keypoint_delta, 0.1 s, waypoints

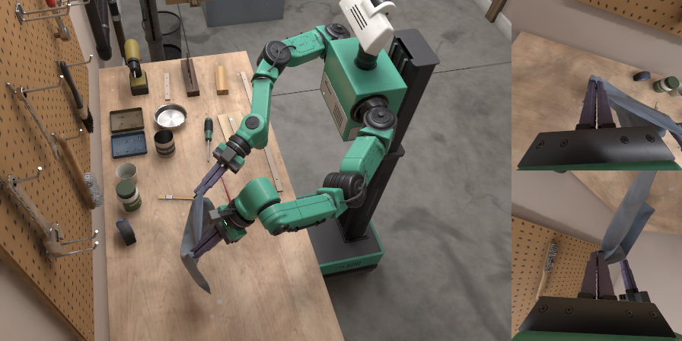R -112 992 665, -62 29 -73, 79 24 -57, 2. L -106 986 488, -63 75 -22, -52 -20 83, 2. Camera 2134, 3 80 60, 100 -3 0

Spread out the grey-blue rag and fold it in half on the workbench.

R504545494518508487513505495 L513549496501500494497498501
